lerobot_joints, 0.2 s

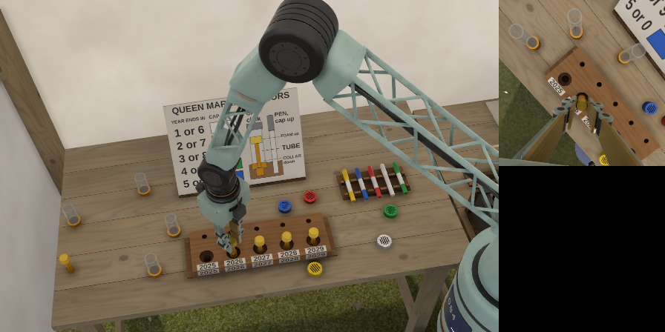R joints 28 49 111 0 20 20, 665 -342 101, 0 0 -100, -75 -67 0, 27. Torso joints 290. Base. Camera 656 580 1540, -4 -64 -77, -99 14 -6
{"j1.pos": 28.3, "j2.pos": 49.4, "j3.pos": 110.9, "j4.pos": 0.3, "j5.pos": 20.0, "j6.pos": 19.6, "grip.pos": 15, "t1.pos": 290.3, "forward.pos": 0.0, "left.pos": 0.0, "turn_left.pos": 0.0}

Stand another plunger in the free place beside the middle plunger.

{"j1.pos": 28.3, "j2.pos": 49.8, "j3.pos": 110.9, "j4.pos": 0.2, "j5.pos": 19.5, "j6.pos": 19.7, "grip.pos": 11, "t1.pos": 290.3, "forward.pos": 0.1, "left.pos": 0.0, "turn_left.pos": 0.0}
